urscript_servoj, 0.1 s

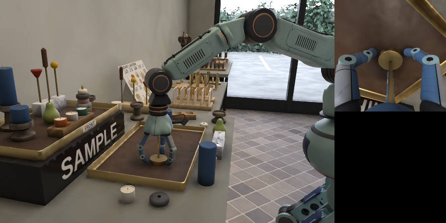R joints -40 57 60 -6 57 -62, 478 422 26, -1 0 -100, -26 96 0, 70, tips 0 -43 146, 37 22 147, -37 22 147. Torso joints 261. Base. Camera 74 1124 428, 45 -84 -29, -88 -47 1
servoj([-0.6945, 0.9967, 1.0452, -0.1103, 0.9926, -1.0889])
rq_move(130)
set_thumb([0.000, -0.043, 0.146])
set_index([0.037, 0.022, 0.147])
set_middle([-0.037, 0.022, 0.147])
set_torso([0.261])
set_base([0.000, 0.000, 0.0000])

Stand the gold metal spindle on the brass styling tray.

servoj([-0.6947, 0.9954, 1.0465, -0.1105, 0.9916, -1.0887])
rq_move(134)
set_thumb([0.000, -0.040, 0.146])
set_index([0.035, 0.020, 0.147])
set_middle([-0.035, 0.020, 0.147])
